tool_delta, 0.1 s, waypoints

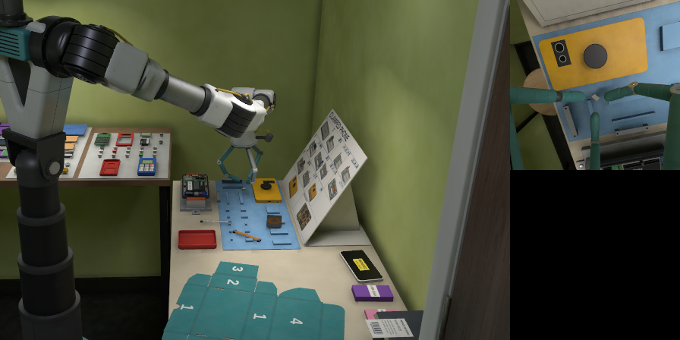R 6 862 1870, 7 100 -3, -59 2 -81, 33, tips 0 -23 168, 20 11 168, -20 12 167. Base. Camera 1677, 2 39 92, 100 -4 0

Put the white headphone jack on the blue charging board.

R500502501498499530501t500500499i500500499m499501499 B500500500
